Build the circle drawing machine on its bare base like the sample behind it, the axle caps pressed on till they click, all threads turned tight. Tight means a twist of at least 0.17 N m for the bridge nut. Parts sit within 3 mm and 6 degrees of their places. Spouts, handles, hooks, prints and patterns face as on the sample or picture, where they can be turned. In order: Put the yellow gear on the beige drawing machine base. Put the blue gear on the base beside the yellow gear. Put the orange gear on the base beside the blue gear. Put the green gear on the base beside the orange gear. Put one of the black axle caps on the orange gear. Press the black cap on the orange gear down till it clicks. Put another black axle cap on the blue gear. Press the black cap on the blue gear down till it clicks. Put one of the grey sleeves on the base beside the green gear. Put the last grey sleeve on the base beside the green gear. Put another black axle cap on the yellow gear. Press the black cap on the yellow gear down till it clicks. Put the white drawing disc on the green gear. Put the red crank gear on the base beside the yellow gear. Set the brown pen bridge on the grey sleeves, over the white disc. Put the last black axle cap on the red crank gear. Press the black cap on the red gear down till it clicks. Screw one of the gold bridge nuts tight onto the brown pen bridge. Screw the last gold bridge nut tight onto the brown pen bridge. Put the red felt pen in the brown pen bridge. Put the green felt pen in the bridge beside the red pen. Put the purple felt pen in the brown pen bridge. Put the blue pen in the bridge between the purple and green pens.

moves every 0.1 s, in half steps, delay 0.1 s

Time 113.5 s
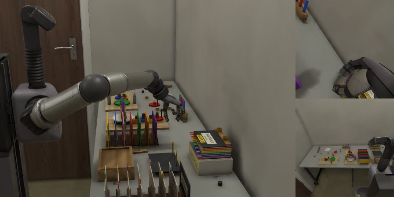C518 R524629584500600500598500522030t512518605i520560605m506560606r492534555e456577518

R568508370499536498500
R567508368499536498500
R566508371500536500500
R566508371500534500500
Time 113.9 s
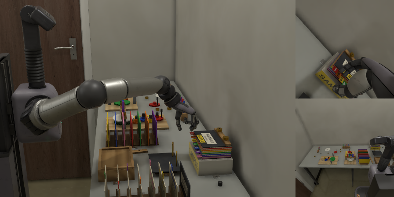C518 R536631563500600500600500502030t512518605i520560605m506560606r492534555e455580513

R566508371498534501500
R565508369497534499500
R565514372497536499500
R560536383499532498500
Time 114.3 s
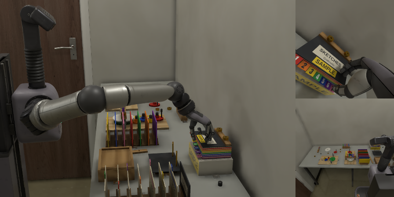C518 R547632541499600500599501483030t512518605i520560605m506560606r492534555e456584512

R554562396499530498500
R543590412499524498500
R535602429499520498500
R523594451499514498500
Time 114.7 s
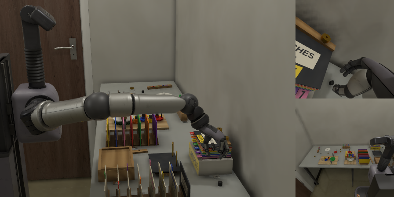C518 R556641524499600500594501466030t512518605i520560605m506560606r492534555e460591514

R513572472
R504542488
hold
hold
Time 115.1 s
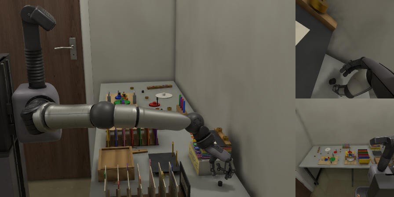C518 R559654517500600500592500461030t512518605i520560605m506560606r492534555e463599516

R498500501
hold
hold
R498508504t500507499i500496500m500494499
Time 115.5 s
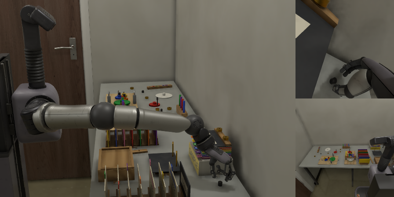C518 R559655517500600500592500461030t512518605i520560605m506560606r492534555e463599516

R497520507
R497530507t500506500i500496500m500494500
R499532506t500504500i500496500m500495500
R498524504i500496500m500495500
